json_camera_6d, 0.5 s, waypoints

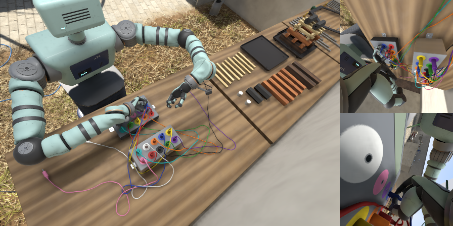R -109 -35 808, 77 21 60, -11 -89 45, 0, tips 14 30 90, 15 47 92, 5 38 52. L 10 -20 641, -38 84 -39, 73 1 -68, 11, tips 14 -23 90, 14 -56 91, 6 -37 62. Base. Camera 1584, 14 -46 -88
{"right": {"position": [-0.109, -0.035, 0.808], "rotation": [-0.629, 0.411, 0.660, -0.110, -0.887, 0.448], "gripper": 0.000, "thumb": [0.014, 0.030, 0.090], "index": [0.015, 0.047, 0.092], "middle": [0.005, 0.038, 0.052]}, "left": {"position": [0.010, -0.020, 0.641], "rotation": [0.569, 0.544, 0.616, 0.729, 0.013, -0.684], "gripper": 0.011, "thumb": [0.014, -0.023, 0.090], "index": [0.014, -0.056, 0.091], "middle": [0.006, -0.037, 0.062]}, "base": [0.000, 0.000, 0.000]}

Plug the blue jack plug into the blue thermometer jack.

{"right": {"position": [-0.111, -0.029, 0.814], "rotation": [-0.633, 0.411, 0.656, -0.110, -0.887, 0.449], "gripper": 0.000, "thumb": [0.018, 0.051, 0.076], "index": [0.020, 0.027, 0.076], "middle": [0.005, 0.037, 0.053]}, "left": {"position": [0.010, -0.019, 0.641], "rotation": [0.569, 0.543, 0.617, 0.729, 0.014, -0.685], "gripper": 0.010, "thumb": [0.014, -0.023, 0.090], "index": [0.014, -0.056, 0.091], "middle": [0.006, -0.037, 0.062]}, "base": [0.000, 0.000, 0.000]}
